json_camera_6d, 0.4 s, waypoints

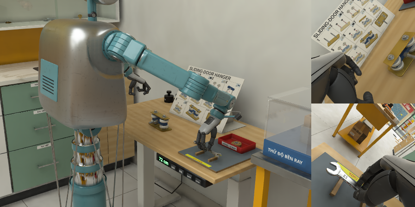R 221 192 1675, -1 95 30, -85 15 -50, 8, tips 15 35 124, 21 58 125, 5 58 125. L -90 -42 2119, 0 95 31, -96 9 -28, 27, tips 16 -18 106, 17 -76 107, 6 -44 74. Base. Camera 749, 0 -95 -31
{"right": {"position": [0.221, 0.192, 1.675], "rotation": [0.522, 0.261, -0.812, -0.853, 0.153, -0.498], "gripper": 0.008, "thumb": [0.015, 0.035, 0.124], "index": [0.021, 0.058, 0.125], "middle": [0.005, 0.058, 0.125]}, "left": {"position": [-0.090, -0.042, 2.119], "rotation": [0.291, 0.291, -0.911, -0.957, 0.091, -0.276], "gripper": 0.027, "thumb": [0.016, -0.018, 0.106], "index": [0.017, -0.076, 0.107], "middle": [0.006, -0.044, 0.074]}, "base": [0.000, 0.000, 0.000]}

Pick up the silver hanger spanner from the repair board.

{"right": {"position": [0.221, 0.163, 1.664], "rotation": [-0.050, 0.303, -0.952, -0.999, -0.020, 0.046], "gripper": 0.000, "thumb": [0.017, 0.052, 0.117], "index": [0.020, 0.046, 0.120], "middle": [0.005, 0.052, 0.122]}, "left": {"position": [-0.090, -0.041, 2.119], "rotation": [0.291, 0.292, -0.911, -0.957, 0.091, -0.276], "gripper": 0.027, "thumb": [0.016, -0.018, 0.106], "index": [0.016, -0.077, 0.108], "middle": [0.006, -0.044, 0.074]}, "base": [0.000, 0.000, 0.000]}
